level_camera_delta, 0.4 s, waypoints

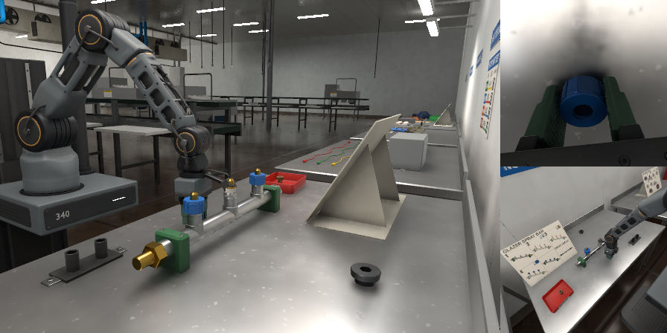R -132 297 822, 1 100 0, -30 0 -95, 39. Camera 1178, 0 20 98, 100 -2 0

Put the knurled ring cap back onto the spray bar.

R502430498499459500490
